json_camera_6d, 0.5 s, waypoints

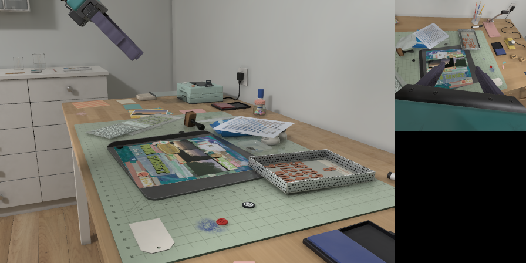R -145 -181 834, 69 69 21, 7 22 -97, 96. Camera 336, 0 -96 -27
{"arm": {"position": [-0.145, -0.181, 0.834], "rotation": [0.721, -0.686, -0.098, 0.074, 0.217, -0.973], "gripper": 0.096}}

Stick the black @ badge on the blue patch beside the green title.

{"arm": {"position": [-0.054, -0.109, 0.813], "rotation": [0.706, -0.698, -0.125, 0.055, 0.230, -0.972], "gripper": 0.074}}
